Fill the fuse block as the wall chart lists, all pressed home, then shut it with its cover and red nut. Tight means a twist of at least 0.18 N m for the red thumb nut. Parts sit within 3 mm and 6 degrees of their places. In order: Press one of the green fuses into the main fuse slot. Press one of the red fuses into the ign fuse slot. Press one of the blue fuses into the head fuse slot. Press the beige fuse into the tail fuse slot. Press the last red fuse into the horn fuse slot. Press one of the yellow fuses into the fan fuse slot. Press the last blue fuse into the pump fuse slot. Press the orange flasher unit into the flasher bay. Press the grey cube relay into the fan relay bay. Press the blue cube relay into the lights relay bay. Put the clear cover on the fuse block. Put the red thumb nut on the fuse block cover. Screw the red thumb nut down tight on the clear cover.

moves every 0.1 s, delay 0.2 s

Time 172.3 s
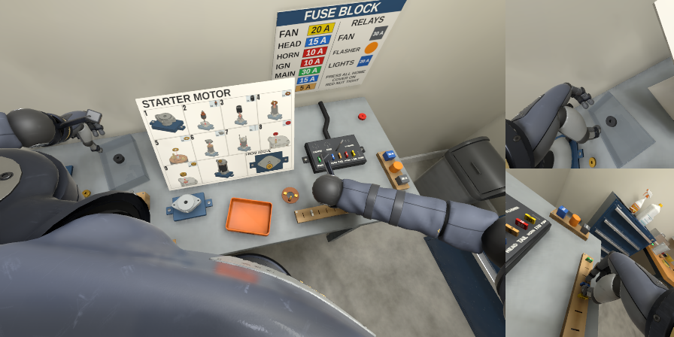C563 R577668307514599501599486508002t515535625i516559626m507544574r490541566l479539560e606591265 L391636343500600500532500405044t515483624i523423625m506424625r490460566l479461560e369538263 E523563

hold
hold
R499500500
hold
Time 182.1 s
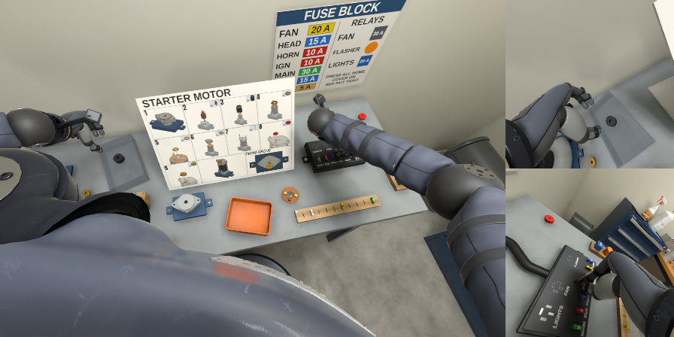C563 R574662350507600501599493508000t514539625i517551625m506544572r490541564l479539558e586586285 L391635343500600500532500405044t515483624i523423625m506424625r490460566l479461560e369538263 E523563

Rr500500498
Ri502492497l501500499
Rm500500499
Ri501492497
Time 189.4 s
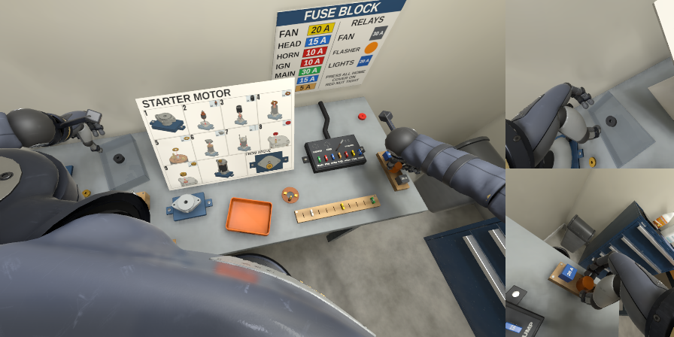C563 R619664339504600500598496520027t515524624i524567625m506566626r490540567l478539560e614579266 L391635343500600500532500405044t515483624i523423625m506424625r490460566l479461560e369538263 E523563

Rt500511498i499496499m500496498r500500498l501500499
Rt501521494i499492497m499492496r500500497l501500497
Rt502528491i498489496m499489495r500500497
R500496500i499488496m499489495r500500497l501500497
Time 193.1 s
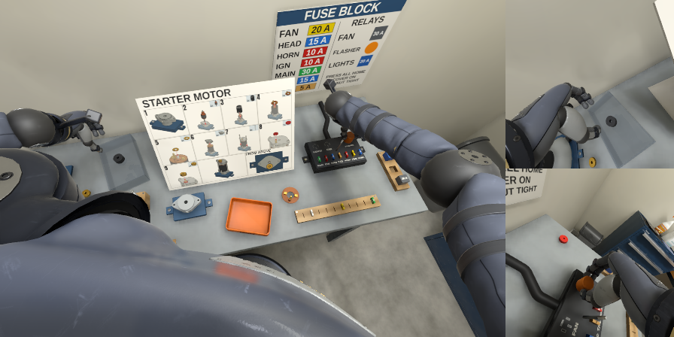C563 R584659365505600502597494522022t515527624i524565626m506563626r490543555l478542551e582581288 L391635343500600500532500405044t515483624i523423625m506424625r490460566l479461560e369538263 E523563

hold
hold
R500504500t503530488i498484494m499485493
R500508499t505541481i497478491m499480490
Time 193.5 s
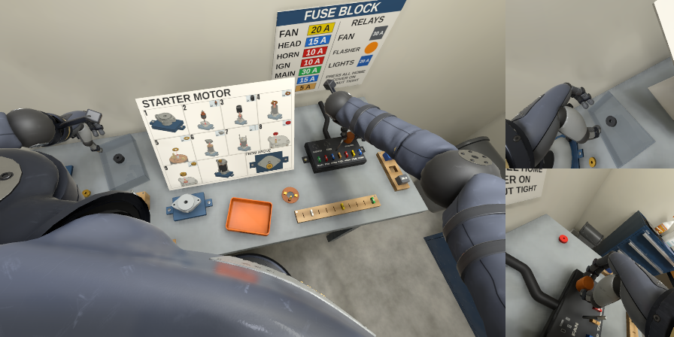C563 R584659365505600501597495522022t515527624i524565626m506563626r490543555l478542551e582581288 L391635343500600500532500405044t515483624i523423625m506424625r490460566l479461560e369538263 E523563

R500509499499500500500t505542480i497477491m499479489
R501510499498500500500
R501512498500500500500
R502514497503500501500
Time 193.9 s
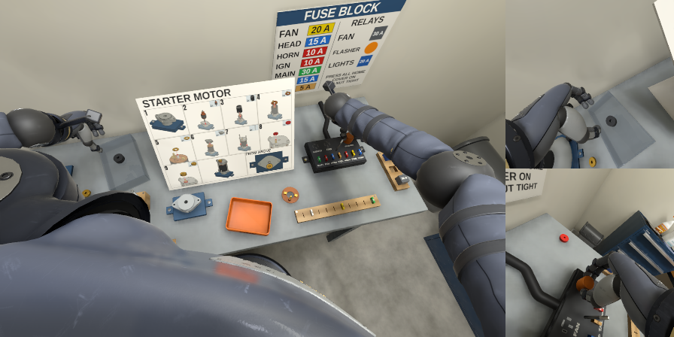C563 R584661366506600501597494522020t515528624i525564625m505563625r490543555l478542551e580582289 L391635343500600500532500405044t515483624i523423625m506424625r490460566l479461560e369538263 E523563

R502515498500500501500
R502516499496500500500t505541480i494479492
R502518498498500500500
R502518496502500501500e504512493
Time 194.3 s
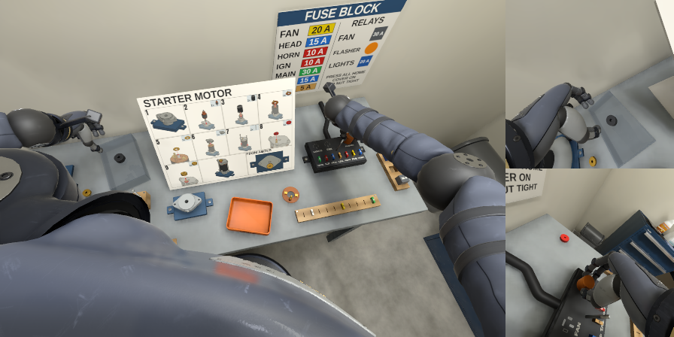C563 R584662366505600503597494522019t515529624i527564625m504562625r490543555l478542551e581583289 L391635343500600500532500405044t515483624i523423625m506424625r490460566l479461560e370538264 E523563

R502518496501500501500
R502517497497501500500
R502512498
R502507499
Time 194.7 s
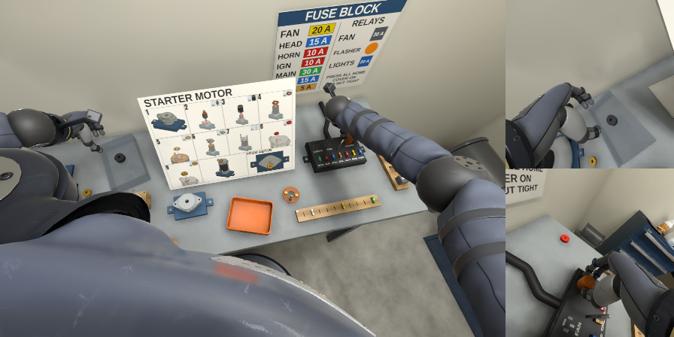C563 R584662366505600505597494522019t515530624i525565625m503563625r490543555l478542551e582584288 L391636343500600500532500405044t515483624i523423625m506424625r490460566l479461560e370538264 E523563

R502502499
R502498500
R502498500
R502498499500500500500
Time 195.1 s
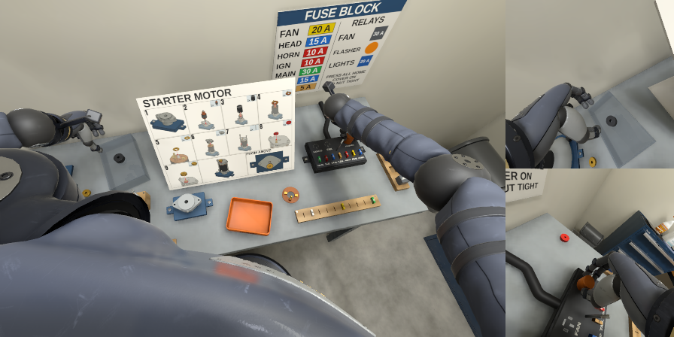C563 R584661366506600502597494522019t515530624i525565626m503563625r490543555l478542551e581583288 L391636343500600500532500405044t515483624i523423625m506424625r490460566l479461560e370538263 E523563

hold
hold
R500500499500500500500
hold
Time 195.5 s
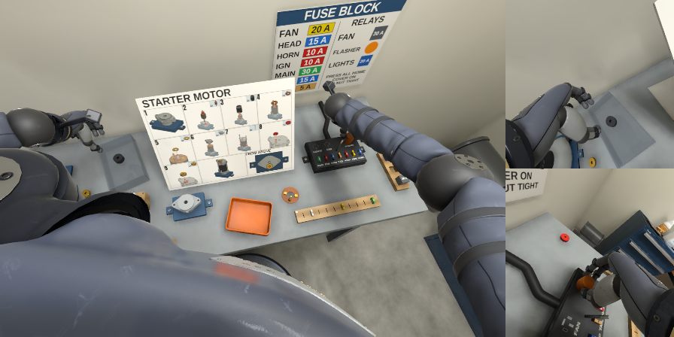C563 R583661365505600501597495522019t515529624i525565626m503563625r490543555l478542551e581583287 L391635343500600500532500405044t515483624i523423625m506424625r490460566l479461560e369538263 E523563

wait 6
Rt505539482i495479492
Rt502520494i497490497m501490496
Rt500499500i501500500m500499500
Rt500499500i501501500m500501500
Rt500498500i500503500m500503500
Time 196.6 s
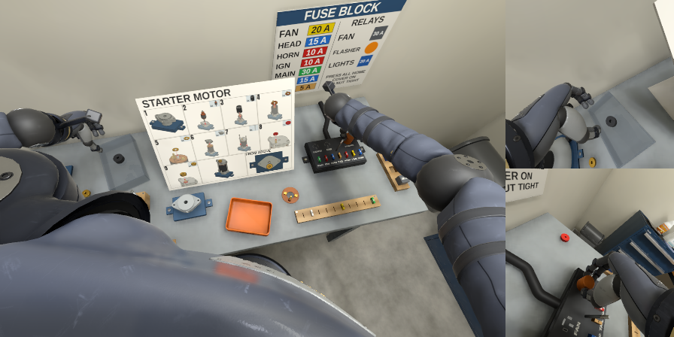C563 R583661365505600501597495522020t515529624i525565626m503563625r490543555l478542551e581583287 L391635343500600500532500405044t515483624i523423625m506424625r490460566l479461560e369538263 E523563

R500500500t500497500i500503500m500504500
Rt500493500i499507500m500508500r500498502l500499502
Rt500494500i499505500m502506500r500499504l500499503
Rt500497500i499502499r500497504l501498506
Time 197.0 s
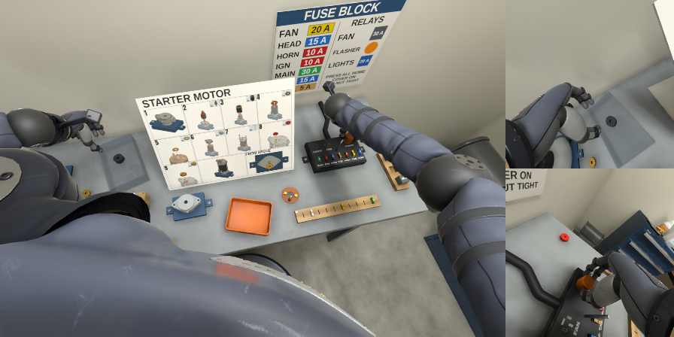C563 R583661365505600501597495522027t515526624i526568626m503567626r490543555l478542551e581583288 L391635343500600500532500405044t515483624i523423625m506424625r490460566l479461560e369538263 E523563

Ri499500499r500499506l501499503
Rm501500500r500499503l501498503
R500493500i499500500r500500502l501499503
R501483500r500500502
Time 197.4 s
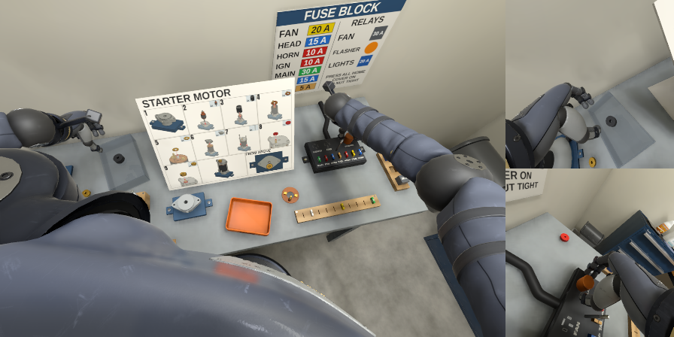C563 R583661365505600501597495522037t515521624i524573625m505572626r490540561l478540556e581583288 L391635343500600500532500405044t515483624i523423625m506424625r490460566l479461560e369538263 E523563

R507479496499496499500l500500502
R514482490497489498500r500500502
R518487486496484498500r500500502l500500501
R520492485496482498500
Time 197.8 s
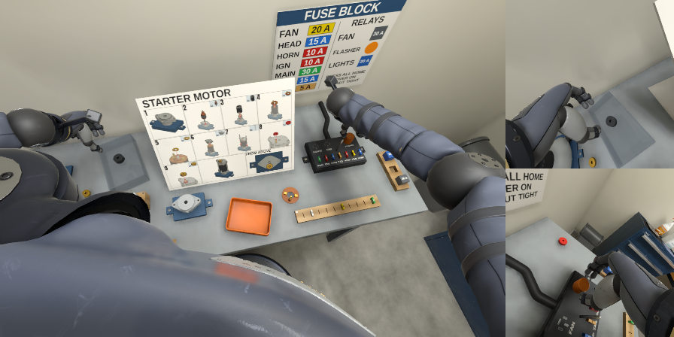C563 R584655365505600501597494524037t515521624i523573625m506572626r490540564l479539559e586581287 L391636343500600500532500405044t515483624i523423625m506424625r490460566l479461560e370538263 E523563

R519496485496482498500
R518496485496482498500e531488482
R518496485496482498500
R519496485495482498500
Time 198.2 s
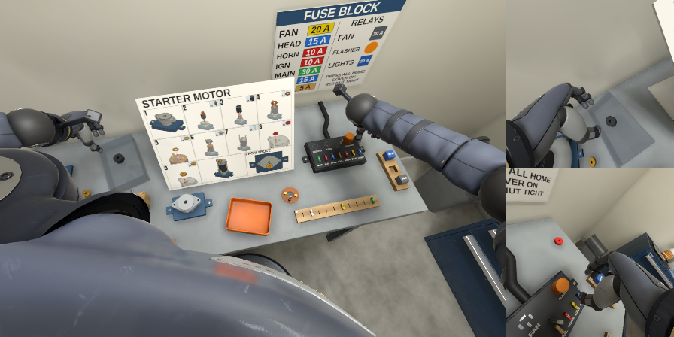C563 R592651358509600497587493549037t515521624i523573625m506572626r490540566l479539560e601577280 L391635343500600500532500405044t515483624i523423625m506424625r490460566l479461560e369538263 E523563

R518497485496482498500
R517499485497482498500
R516501484497482498500
R515501484497482498500e520489479
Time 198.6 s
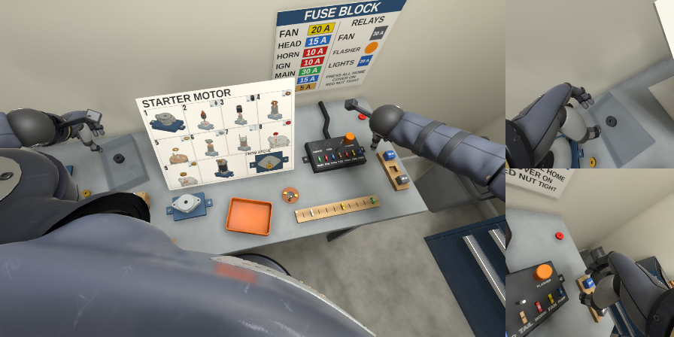C563 R600649353514599494573494569037t515521624i523573625m506572626r490540566l479539560e614572271 L391635343500600500532500405044t515483624i523423625m506424625r490460566l479461560e369538263 E523563

R515502485498482499500e518489479
R514504485499482499500
R513506484499482499500
R512507483499482499500
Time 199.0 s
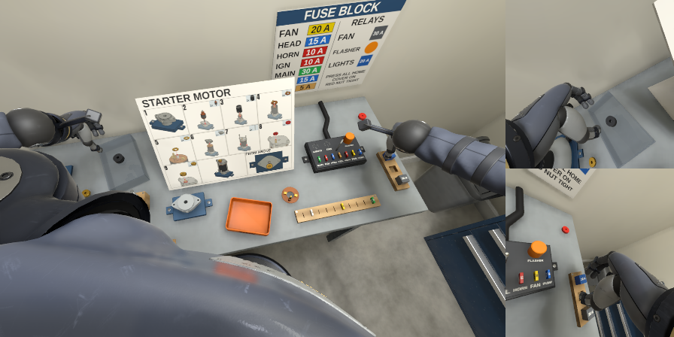C563 R608650345519598495548496588037t515521624i523573625m506572626r490540566l479539560e622568261 L391635343500600500532500405044t515483624i523423625m506424625r490460566l479461560e369538263 E523563

R512507484499482499500
R512507484500482499500
R511508484500482499500
R511508484500482499500e508492485
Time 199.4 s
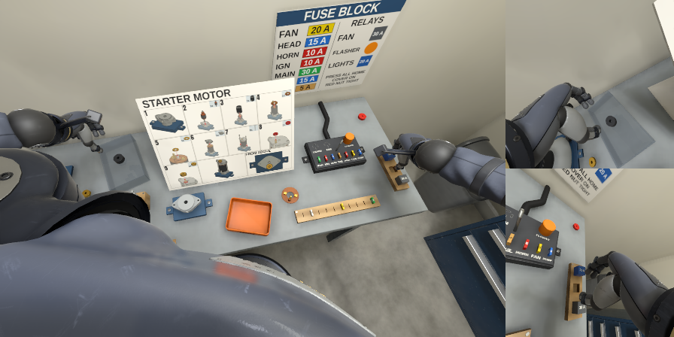C563 R613653338522598499522496598037t515521624i523573625m506572626r490540566l479539560e628566251 L391636343500600500532500405044t515483624i523423625m506424625r490460566l479461560e369538263 E523563

R512509484500482499500
R512510484500482499500
R509515487500485499500
R506521492500490500500
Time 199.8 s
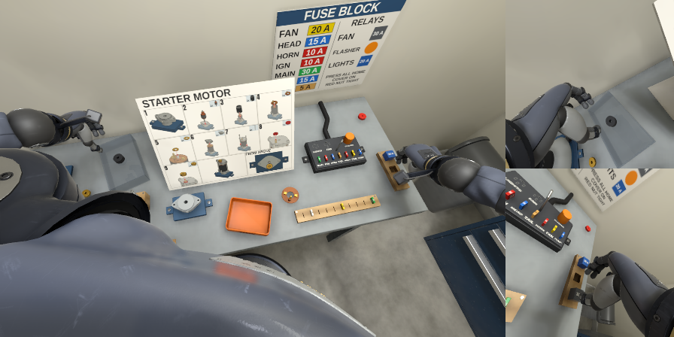C563 R618656332523597505494496600037t515521624i523573625m506572626r490540566l479539560e632563244 L391635343500600500532500405044t515483624i523423625m506424625r490460566l479461560e369538263 E523563

R503521496499495500500
R501514499
R500506500500500500500
hold
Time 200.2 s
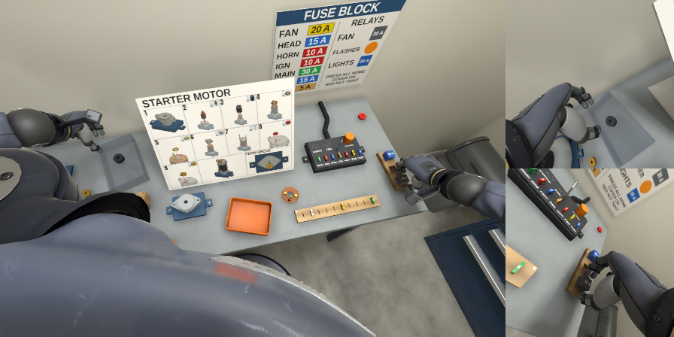C563 R621664328523597509477497597037t515521624i523573625m506572626r490540566l479539560e632565242 L391635343500600500532500405044t515483624i523423625m506424625r490460566l479461560e369538263 E523563

hold
R500500500
hold
R500500501
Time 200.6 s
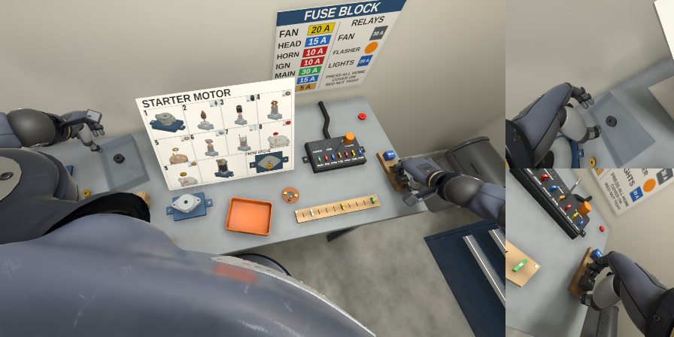C563 R621666327523597509477497597037t515521624i523573625m506572626r490540566l479539560e632566242 L391635343500600500532500405044t515483624i523423625m506424625r490460566l479461560e369538263 E523563

R501500503
R501499503501500500500
hold
hold
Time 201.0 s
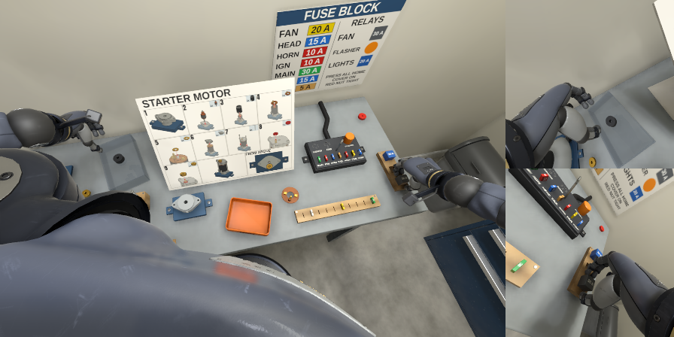C563 R621666328523597509477497597037t515521624i523573625m506572626r490540566l479539560e632566243 L391635343500600500532500405044t515483624i523423625m506424625r490460566l479461560e369538263 E523563

Rm501499499
Rt500505500i500496500m501494499
Rm500495500
Rt500504500i500496500m500496500
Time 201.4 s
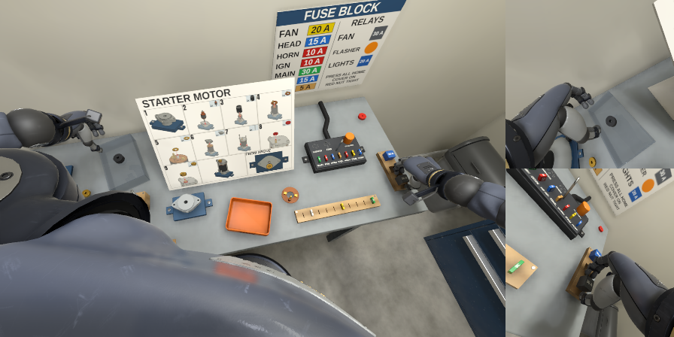C563 R622666329523597509477496597037t515521624i523573625m506572625r490540566l479539560e632567243 L391635343500600500532500405044t515483624i523423625m506424625r490460566l479461560e369538263 E523563

Rt500504500i500496500m500496500
Ri500496500m500495500
Rt500504500i500496500
Rt500499500i500496500m500501500
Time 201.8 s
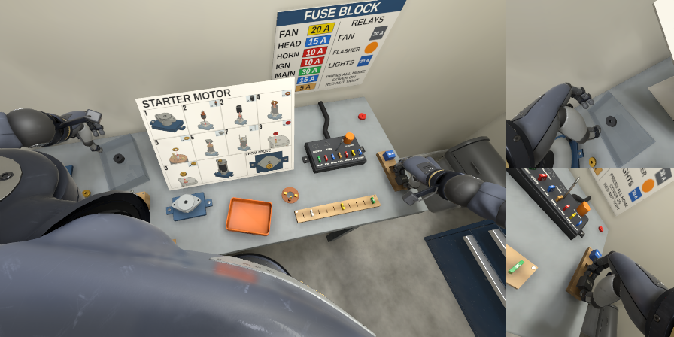C563 R622666328523597509477496597025t515526624i523567625m507566625r490540566l479539560e632567243 L391635343500600500532500405044t515483624i523423625m506424625r490460566l479461560e369538263 E523563

Rt500505499i500499500m500497499
Rt501515496i499495498m499492497r500500498l500500498
Rt502524492i499490496m499488495r500500497l501500497
R500497500t503526491i499489496m499488495r500500497
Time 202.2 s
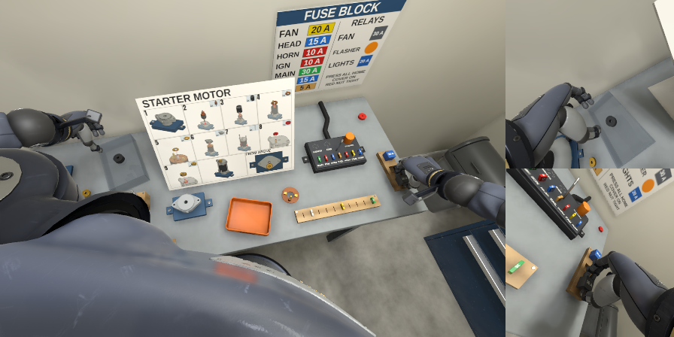C563 R622666328523597509477496597023t515527624i524565625m507564625r490540566l479539560e632567243 L391635343500600500532500405044t515483624i523423625m506424625r490460566l479461560e369538263 E523563

R500492500i499489497m500488495r500500497l501501497
R498481501r500500497
R494470504t502524492r500500497l500500498
R487463507r500500497l500500498
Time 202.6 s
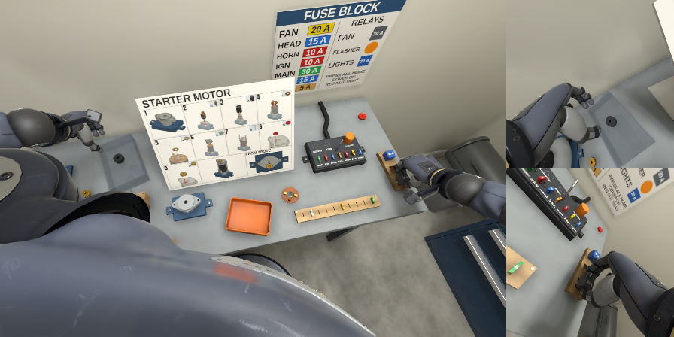C563 R621663328523597509477496597020t515529624i524564625m507564625r490540562l479540556e632566242 L391635343500600500532500405044t515483624i523423625m506424625r490460566l479461560e369538263 E523563

R480460511e501472510
R472466517r500501498l500501498e498477515
R464477522
R459488524
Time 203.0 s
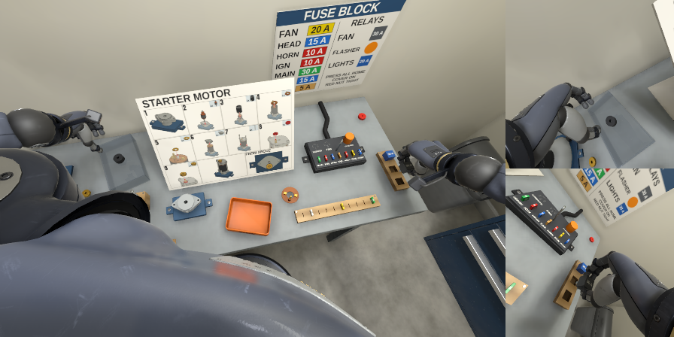C563 R615647333523597510477496597020t515528624i524564625m507564625r490540559l479540553e634555243 L391635343500600500532500405044t515483624i523423625m506424625r490460566l479461560e369538263 E523563

R457493526r499501499l500501499
R456497526e482504535
R457498526
R457497525i498489496r500501499
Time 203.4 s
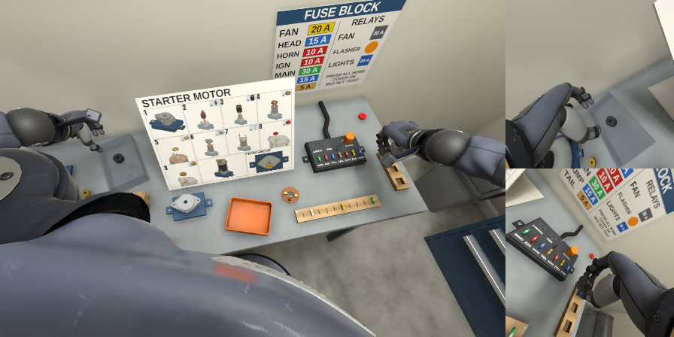C563 R597642343523597509477496597020t515528624i524564625m507564625r490541557l478541552e629554255 L391635343500600500532500405044t515483624i523423625m506424625r490460566l479461560e369538263 E523563

R456497525
R458499525500500500500e472503534
R460503524
R469510518
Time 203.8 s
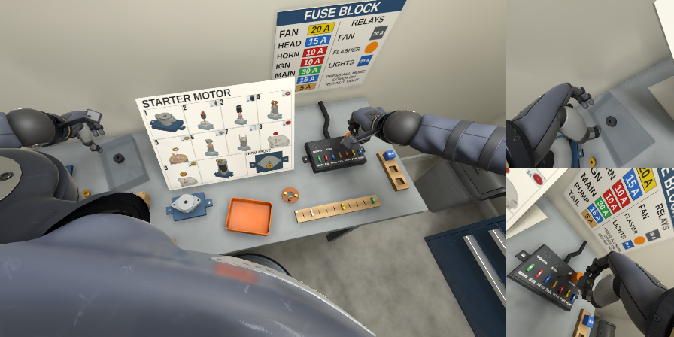C563 R577641354523597509477496597020t515528624i524564625m507564625r490542556l478541551e620557269 L391635343500600500532500405044t515483624i523423625m506424625r490460566l479461560e369538263 E523563

R480519511
R491524505
R497525501
R501524500
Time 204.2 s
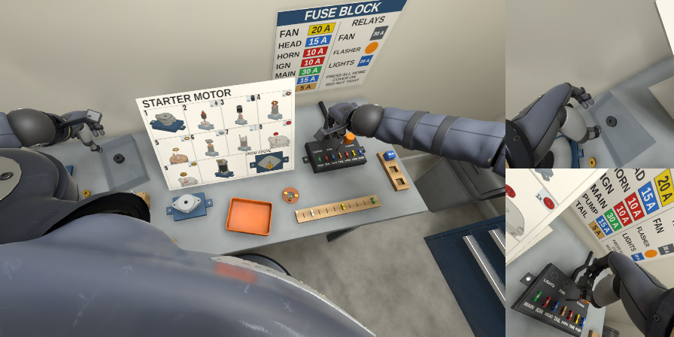C563 R566647361523597509478497597020t515528624i524564625m507564625r490542556l478541551e609561280 L391636343500600500532500405044t515483624i523423625m506424625r490460566l479461560e370538263 E523563

R500523500
R500517500e494509502
R500508500
R500502500
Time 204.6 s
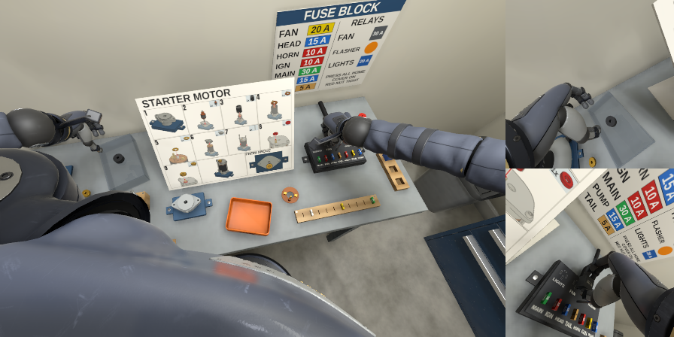C563 R565658361523597509477497597020t515528624i524564625m507564625r490542556l478541551e605569280 L391635343500600500532500405044t515483624i523423625m506424625r490460566l479461560e369538263 E523563

hold
hold
hold
hold
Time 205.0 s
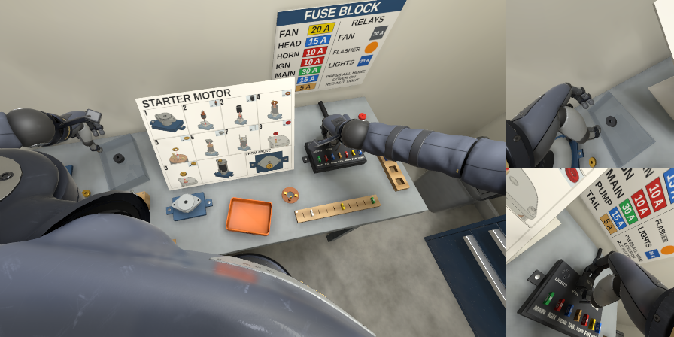C563 R565659361523597509477496597020t515528624i524564625m507564625r490542556l478541551e604570281 L391635343500600500532500405044t515483624i523423625m506424625r490460566l479461560e369538263 E523563

R501500501500499499500
R501500502500499498500
R500500502
R500500501
R501501500
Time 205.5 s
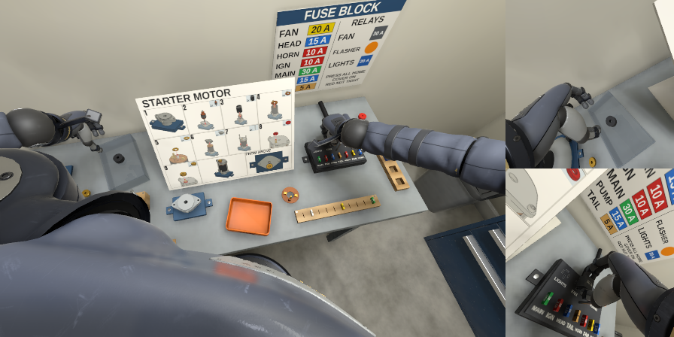C563 R565659362524597509476497597020t515528624i524564625m507564625r490542556l478541551e604570281 L391635343500600500532500405044t515483624i523423625m506424625r490460566l479461560e369538263 E523563

R500502500
R500503500499500500500
R500503500
R500503499500500500500
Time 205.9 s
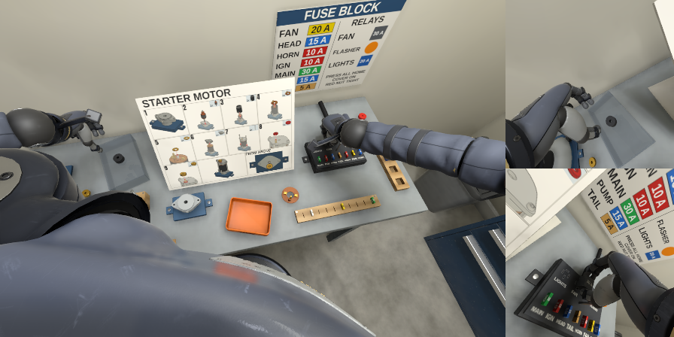C563 R565660362525597509477497597020t515528624i524564625m507564625r490542556l478541551e603570281 L391635343500600500532500405044t515483624i523423625m506424625r490460566l479461560e369538263 E523563

R500504499502500500500
R501503499501500500500
Rt504525492r500501499
R501503500499500500500
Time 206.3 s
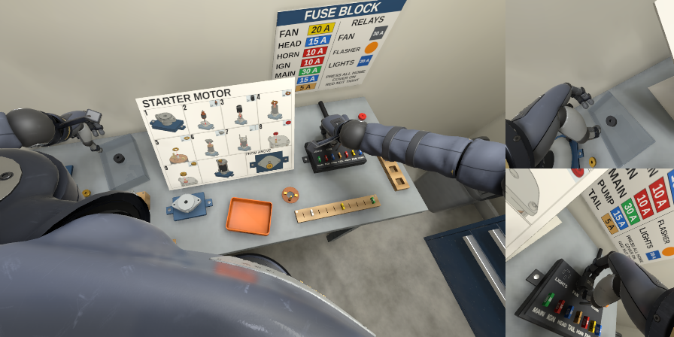C563 R565660362525596510476496597020t514528624i524564625m507564625r490542556l478541551e603571281 L391635343500600500532500405044t515483624i523423625m506424625r490460566l479461560e369538263 E523563

hold
hold
R501507499t504529489i498487496m499485494
R501510499t506540481i497481493m498480490
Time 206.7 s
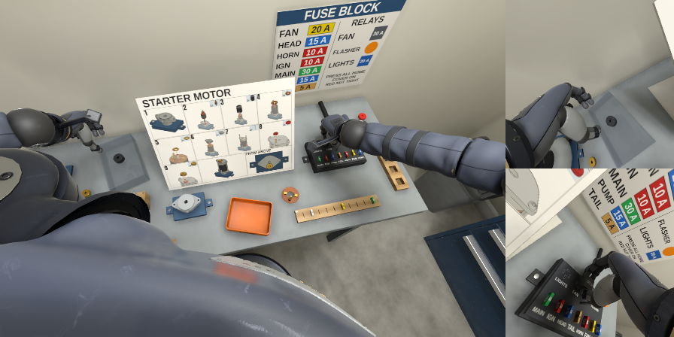C563 R566660362525596509476497597020t515528624i524564625m507564625r490543556l478541551e603571282 L391635343500600500532500405044t515483624i523423625m506424625r490460566l479461560e369538263 E523563

R501513499498500500500t506541480i497480493m498479490
R501514500497500499500t507542479i497479492m499478489
R502516498500500500500t506542479
R502518496503500501500
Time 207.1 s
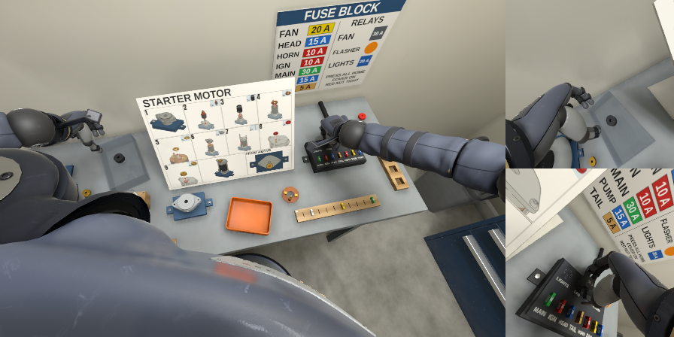C563 R566661363525596509476497597019t514529624i523564625m505563625r490543556l478541551e602572282 L391635343500600500532500405044t515483624i523423625m506424625r490460566l479461560e370538264 E523563

R503519497499500500500
R503520499495500499500
R503521498498500500500
R503518496502500501500
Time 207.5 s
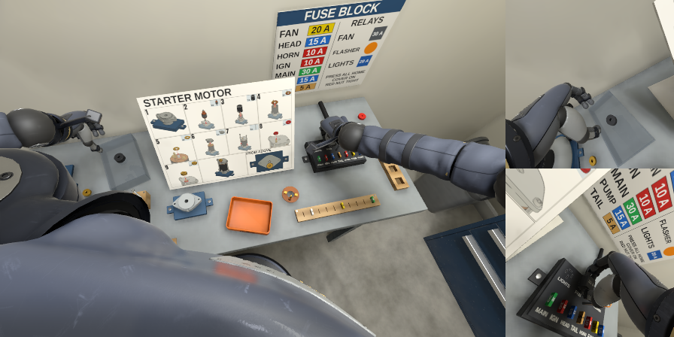C563 R566662363525596510476496597019t513530624i522564625m506564625r490543556l478541551e602573283 L391635343500600501532501405044t515483624i523423625m506424625r490460566l479461560e370538265 E523563

R503518496500500501500
R503517498497500500500
R503512499e496499503
R503507499
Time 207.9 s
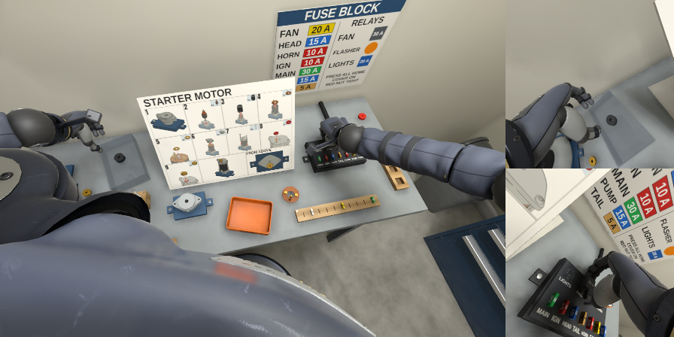C563 R566663363525596511476495597019t513529624i522563624m506563624r490543556l478541551e603574282 L391635343500600501532500405044t515483624i523423625m506424625r490460566l479461560e370538264 E523563

R503502499
R502498499
R502498500
R502498500
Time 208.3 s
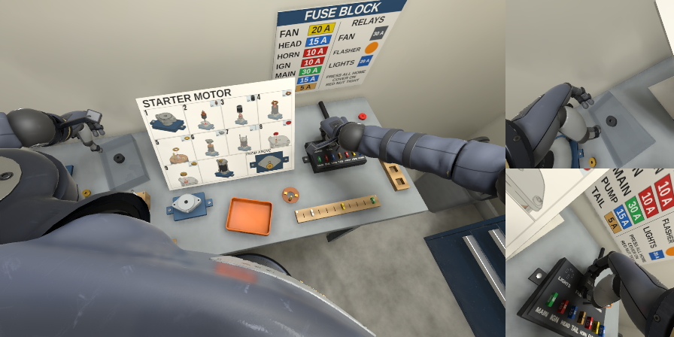C563 R565662362525596509476497597019t514529624i522563625m506563625r490543556l478541551e602572281 L391636343500600500532500405044t515483624i523423625m506424625r490460566l479461560e370538263 E523563

hold
hold
R500500500500500500500
hold
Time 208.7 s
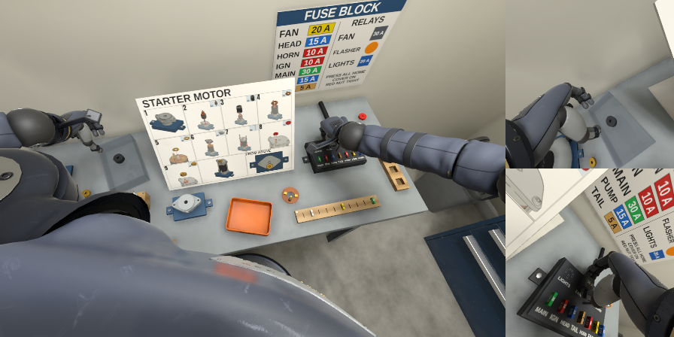C563 R565662362525596509476497597019t514529624i522563625m506563625r490543556l478541551e602572281 L391635343500600500532500405044t515483624i523423625m506424625r490460566l479461560e369538263 E523563

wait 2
Rt505536484i499482494m499481492
Rt502516495i500492498m500492497
Rt500499500i499500500m500501500
R500500499t500498500i499502500m500502500
Rt500498500i499503500m500503500
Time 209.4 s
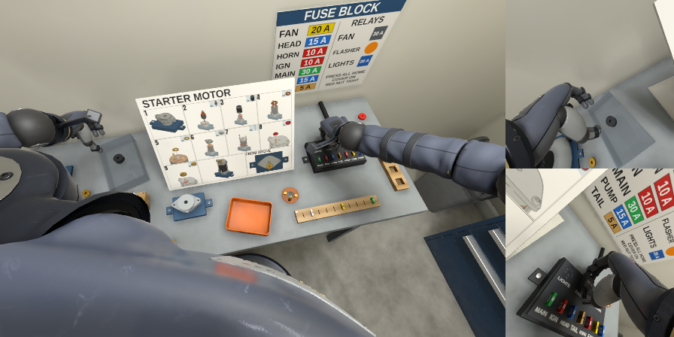C563 R565662362525596509476497597021t514528624i523564625m507564625r490543556l478541551e602572282 L391635343500600500532500405044t515483624i523423625m506424625r490460566l479461560e369538263 E523563

Rt500497500i500504500m500503500
Rt500493500i500507500m500507500r500498504l500499502
Rt500495500i501505500m500505500r500499504l500498505
Rt501498500i501502500r500498507l500499504
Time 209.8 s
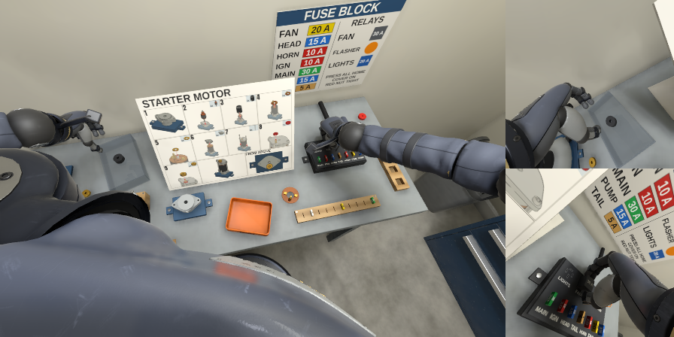C563 R565662362525596509476497597029t514525624i522568625m507568625r490543556l478541551e602572281 L391635343500600500532500405044t515483624i523423625m506424625r490460566l479461560e369538263 E523563

Ri501500500
R500499500r500499505l501500502
R501492500r500500502
R502482500r500500502l500500502
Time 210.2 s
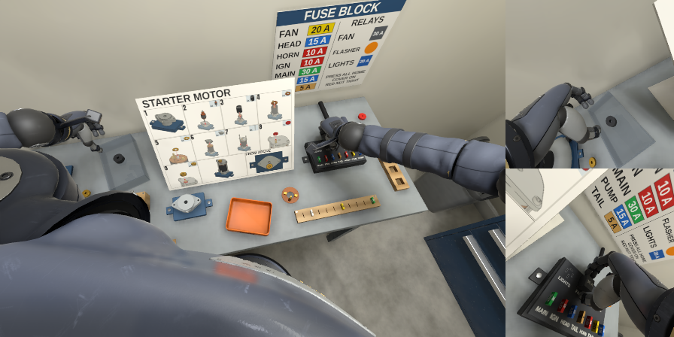C563 R565662362525596509476497597036t515521624i523572625m507572625r490540563l478540556e602572281 L391635343500600500532500405044t515483624i523423625m506424625r490460566l479461560e369538263 E523563

R504473500l500500502
R507468500
R521472501500501500500e516476493
R537481501500502501500l500499501e517480491
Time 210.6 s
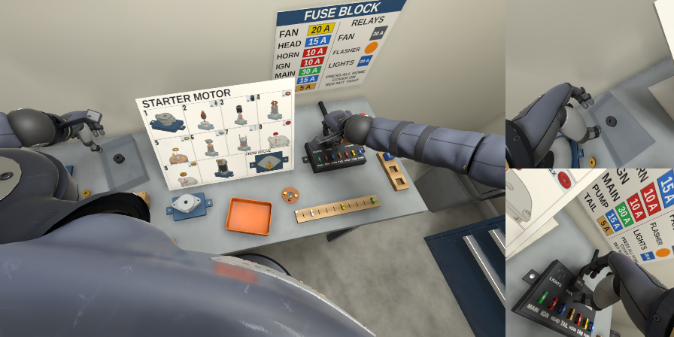C563 R566654362525596509476497597036t515521624i523572625m507572625r490540566l478540559e605567281 L391635343500600500532500405044t515483624i523423625m506424625r490460566l479461560e369538263 E523563

R549490501
R553497500500501501500
R553503496500501501500
R550508492500501501500e514497486
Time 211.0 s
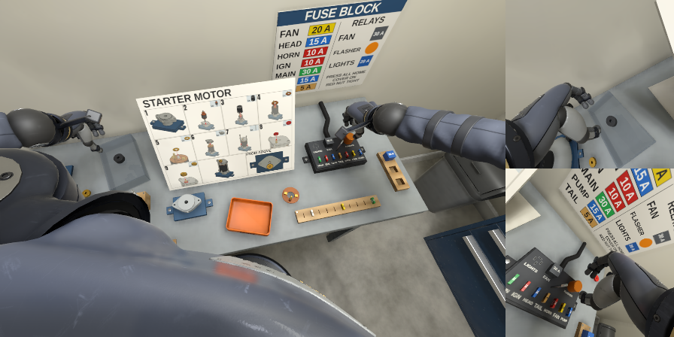C563 R583646362524597509478497597035t516522624i523572625m507572625r490540566l478539560e613559277 L391636343500600500532500405044t515483624i523423625m506424625r490460566l479461560e370538263 E523563

R546514487
R542518482
R539523479500499500500
R536526479
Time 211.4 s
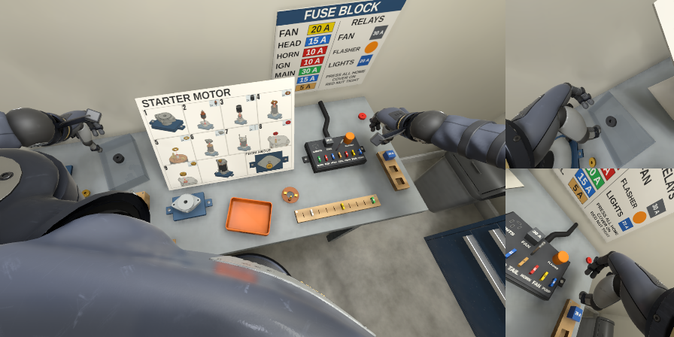C563 R604650358523597509479496598035t515522624i523572625m507572625r490540566l478539560e619557270 L391635343500600500532500405044t515483624i523423625m506424625r490460566l479461560e369538263 E523563

R524526485500499500500
R511525493
R502519499
R500511500
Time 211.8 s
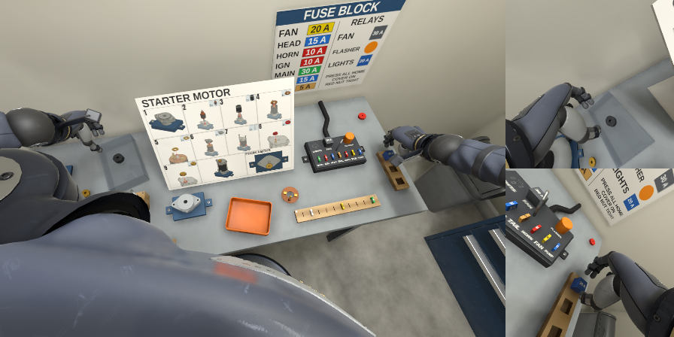C563 R616660351523597509478496597035t515521624i523572625m507572625r490540566l478539560e622563263 L391635343500600500532500405044t515483624i523423625m506424625r490460566l479461560e369538263 E523563

R500504500
hold
R500500500
R500500500
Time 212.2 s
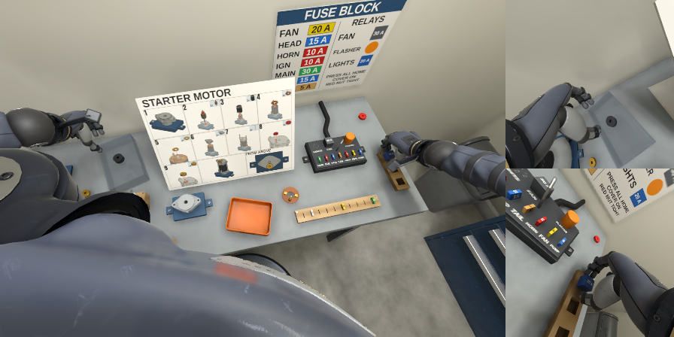C563 R617666351523597509477496597035t515521624i523572625m507572625r490540566l478539560e621567264 L391635343500600500532500405044t515483624i523423625m506424625r490460566l479461560e369538263 E523563

Rt500502500i500498500m499497500
Rt500504500i500495500m499495500
Rm500495500
Rt500504500i500495500m500495500
